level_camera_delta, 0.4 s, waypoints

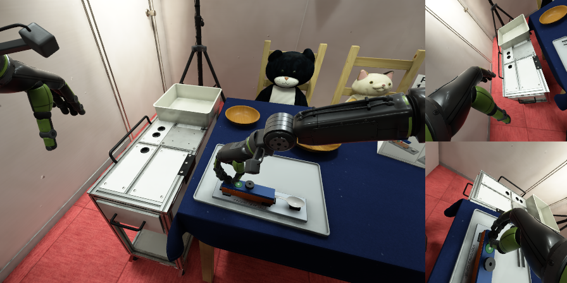R 46 441 372, 0 100 -1, -85 0 52, 19, tips 15 30 124, 24 64 125, 6 64 125, -10 40 64, -21 39 57. L -293 221 322, 0 100 0, 12 0 -99, 96, tips 15 12 123, 21 -106 124, 4 -106 125, -13 -107 122, -28 -104 102. Base. Camera 516, 0 63 77, 100 0 0

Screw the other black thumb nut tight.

R500501499500532500483t502521493i499490497m499490496r500500496l501501496 L500500500500500500500 B500500500
